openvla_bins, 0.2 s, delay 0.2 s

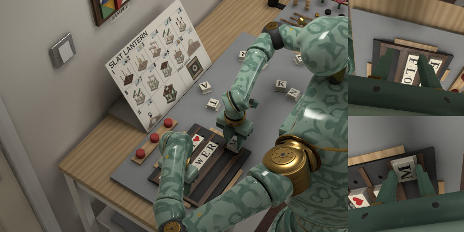R 199 89 1742, 5 65 76, 81 41 -41, 33. L 17 214 1567, 5 64 77, -81 -42 41, 44. Base. Camera 1457, -5 -64 -76

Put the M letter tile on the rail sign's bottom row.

127 131 129 127 127 128 53 128 128 128 128 128 128 101 128 128 128
